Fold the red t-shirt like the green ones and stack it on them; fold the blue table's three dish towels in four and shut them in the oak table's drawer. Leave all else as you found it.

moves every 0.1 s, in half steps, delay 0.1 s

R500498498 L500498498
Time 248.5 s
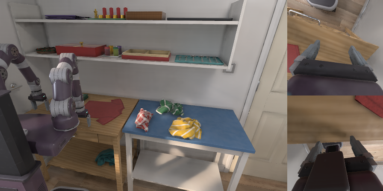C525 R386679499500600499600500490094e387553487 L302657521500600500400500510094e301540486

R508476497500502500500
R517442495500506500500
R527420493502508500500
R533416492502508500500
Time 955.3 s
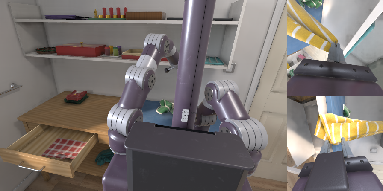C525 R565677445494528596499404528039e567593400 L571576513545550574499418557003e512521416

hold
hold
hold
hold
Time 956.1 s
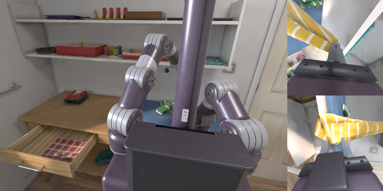C525 R565677445494528596499404528039e567593400 L571576513545550574499418557003e512521416

hold
hold
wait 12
L499480496502500499500
L499462496
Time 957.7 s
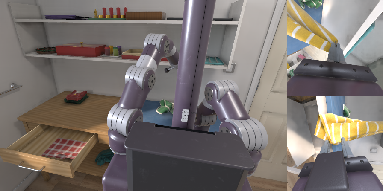C525 R565677445494528596499404528039e567593400 L571576513545550574499418557003e512521416

L499456496
L501458496501500498500
L501458496
L499456496504500499500
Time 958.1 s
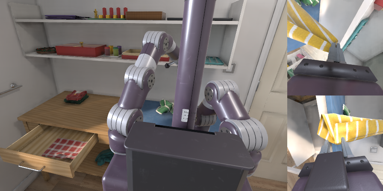C525 R565677445494528596499404528039e567593400 L571567513546549574498417556003e511518414

L499456496
L499460496
L499476498
L499490498501500498500
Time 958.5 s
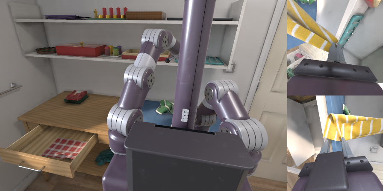C525 R565677445494528596499404528039e567593400 L571559512546548575498416554003e510516412

hold
hold
hold
hold
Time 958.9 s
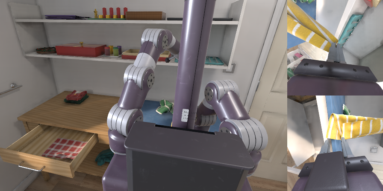C525 R565677445494528596499404528039e567593400 L571559512546547575497416554003e509516412

hold
L501496496
hold
hold
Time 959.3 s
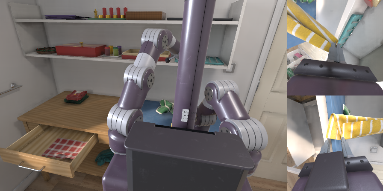C525 R565677445494528596499404528039e567593400 L571559512546547575497416554003e509516412

hold
hold
hold
hold
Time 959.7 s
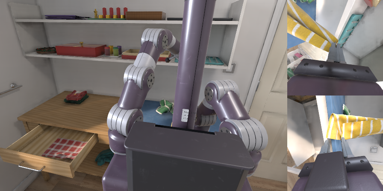C525 R565677445494528596499404528039e567593400 L571558512546547575497416554003e509516412

hold
hold
hold
hold
hold
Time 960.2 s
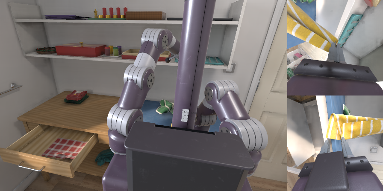C525 R565677445494528596499404528039e567593400 L571558512546547575497416554003e509516412

hold
hold
hold
hold
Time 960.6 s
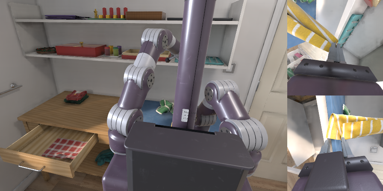C525 R565677445494528596499404528039e567593400 L571558512546547575497416554003e509516412

hold
hold
hold
hold
hold
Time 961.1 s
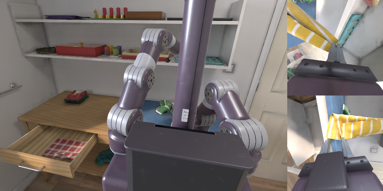C525 R565677445494528596499404528039e567593400 L571558512546547575497416554003e509516412

hold
hold
hold
hold
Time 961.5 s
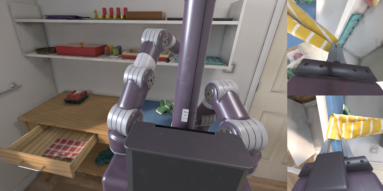C525 R565677445494528596499404528039e567593400 L571558512546547575497416554003e509516412

hold
hold
hold
hold
hold
